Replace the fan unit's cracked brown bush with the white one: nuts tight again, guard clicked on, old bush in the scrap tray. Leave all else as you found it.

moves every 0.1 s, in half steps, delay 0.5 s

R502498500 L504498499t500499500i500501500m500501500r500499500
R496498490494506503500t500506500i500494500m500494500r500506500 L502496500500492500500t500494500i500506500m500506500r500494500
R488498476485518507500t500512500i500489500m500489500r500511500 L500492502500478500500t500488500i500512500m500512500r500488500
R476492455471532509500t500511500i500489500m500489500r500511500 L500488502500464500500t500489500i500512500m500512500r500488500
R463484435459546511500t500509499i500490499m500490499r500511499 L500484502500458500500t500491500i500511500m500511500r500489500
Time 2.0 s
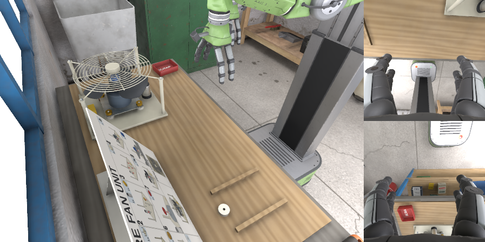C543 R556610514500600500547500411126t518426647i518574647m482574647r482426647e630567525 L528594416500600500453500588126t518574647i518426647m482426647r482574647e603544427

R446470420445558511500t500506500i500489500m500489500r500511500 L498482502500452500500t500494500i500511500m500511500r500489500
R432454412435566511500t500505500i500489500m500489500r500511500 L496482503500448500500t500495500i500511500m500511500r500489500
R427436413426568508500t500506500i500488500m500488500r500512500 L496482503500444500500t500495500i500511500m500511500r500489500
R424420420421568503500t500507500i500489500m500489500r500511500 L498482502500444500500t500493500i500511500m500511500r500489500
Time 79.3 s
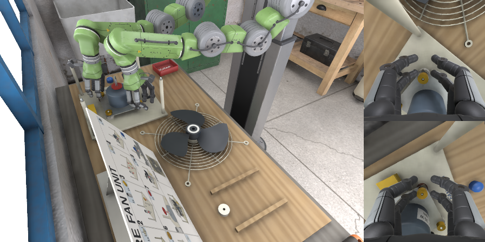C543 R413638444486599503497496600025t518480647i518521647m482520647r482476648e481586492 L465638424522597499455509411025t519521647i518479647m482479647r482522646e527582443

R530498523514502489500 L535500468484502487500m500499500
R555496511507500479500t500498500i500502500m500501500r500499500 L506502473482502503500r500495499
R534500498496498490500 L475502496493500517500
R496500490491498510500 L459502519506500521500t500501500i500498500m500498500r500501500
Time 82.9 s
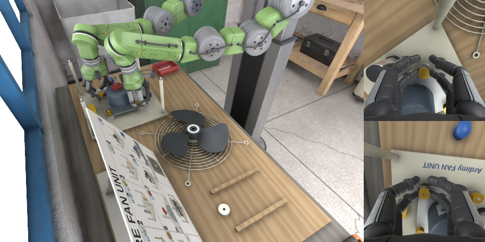C543 R415639446491599514583500556015t518484646i518515645m482518646r482482646e480582488 L463639428518598504489506401016t519516646i518484646m482481647r482519647e527586443

R502496489500400500500m500497500
R503494493498428500500 Lm500507497r500494497
R504492497498458500500m500495499r500503499 Lm500508497
R504494499500480500500 Lr500493497
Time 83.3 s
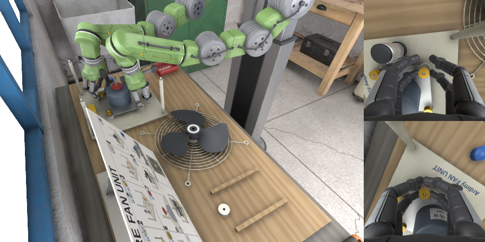C543 R414639444485599507543500591000t518491644i518505642m482518646r482483646e482587490 L463638430515598512534506406017t519516646i518483647m482480648r482519648e528589442

Rm500494499 Lm500508497
R502496500m500493498r500504498
Lm500509497r500492497
Rt500498500i500502500m500495498r500502498 Lt500503500i500497500m500506497r500495497
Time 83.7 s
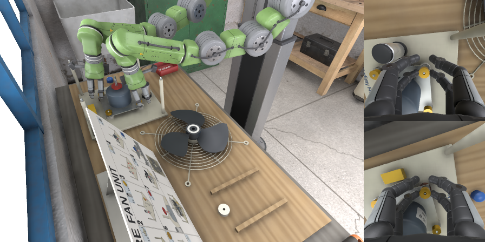C543 R414638441484599495474501597017t518483647i518517647m482520648r482482648e483590493 L463638430515598512534506406017t519516646i518483647m482481648r482519648e528589442

R504498499t500492500i500508500m500501498r500495498 L504500499t500509500i500492500m500500497r500501497
R504502501500508502500t500498500i500502500m500496497r500500498 L504502499500506502500t500503500i500497500m500504497r500497497
R503502506500550500500t500496500i500504500m500500498r500496499e500502498 L503502493500548502500t500503500i500496500m500501497r500500498e492470501
R502502512500594500500t500499500i500501500r500498501 L504502487500594500500i500499500m500501499
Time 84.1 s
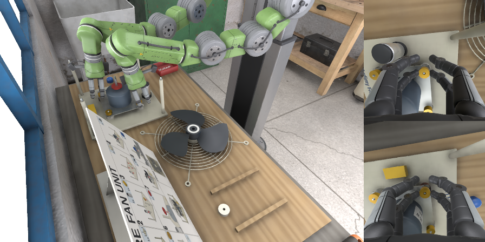C543 R414638441485599494466501594017t518483647i518517647m482520648r482482647e483590494 L463638430515598512534506406017t519516646i518483647m482481647r482519647e528589442

R505500515500618500500 L502500486500616500500t500501500r500501500
R509500517500622500500t500503500i500496500r500501501 L500500486500620500500t500498500i500503500m500498501r500500501
R511498514500622500500t500505500i500495500m500501501r500504500 L496498488500622500500t500496500i500505500m500497501r500504502
R512498512502614500500t500505500m500502501r500505500 L494498491500614500500t500496500i500505500m500497501
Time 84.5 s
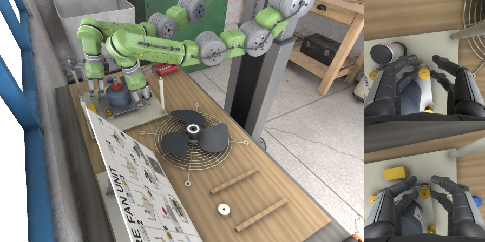C543 R414638441484599494468500595027t518478647i518521647m482520647r482480646e483590494 L463639430514598512533506406028t519523646i518478647m482481646r482519645e528589442

R512498508502572500500t500502499i500497499m500498500r500503499 L497498494500572502500t499500500i500501500m500499501r500501501
R507496505500528502500t500507498i500489496m500489497r500510497 L500498498498528502500t500496499i500507498m500507499r500492499
Rt500512495i500481492m500480493r500519493 Lt500498500i500502500m500501500r500499500
R502498502500492500500t500515494i500478490m500477491r500524490 L505498503500492500500i500501500m500504500r500496500
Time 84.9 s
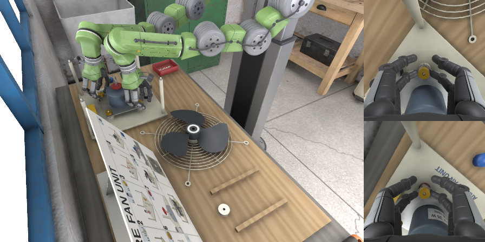C543 R414639445485599508552501585025t518479647i518520647m482520646r482478647e482588491 L462639426518598497449507414027t519522646i518478647m482479645r482520645e527581444

R500496498500452500500t500495502i500508503m500499501r500501500 L509498505500452500500t500497499i500506498m500507498r500494498
R495496495500408500500r500501501 L512498508500408500500t500491496i500515493m500516494r500484494
R496498490500386500500m500499501 L512498512500384500500t500486493i500522489m500522490r500477489
R498498488500382500500 L511496514500382500500t500489495i500516492m500521491r500479491
